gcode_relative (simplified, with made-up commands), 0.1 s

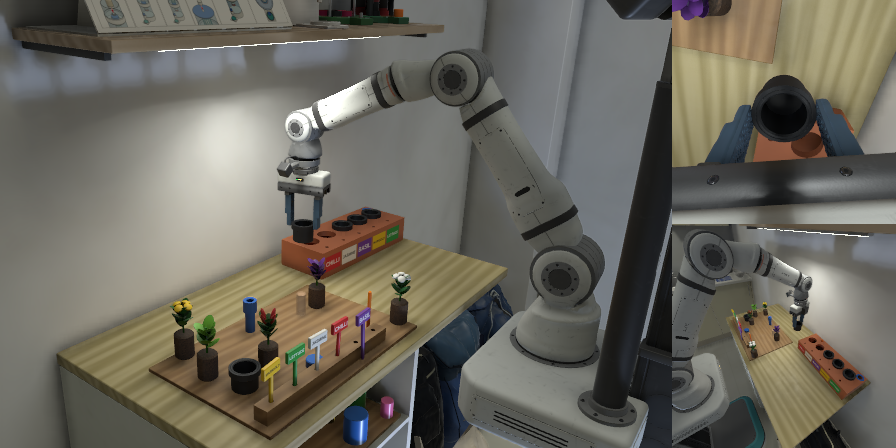R 643 51 160, 0 0 -100, 97 26 0, 55. Base. Camera -215 1119 665, 55 -76 -35, -80 -59 3

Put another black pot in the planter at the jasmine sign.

G91 G1 X7.0 Y-23.3 Z-2.0 A0.0 B-0.2 C-2.3 S51.0
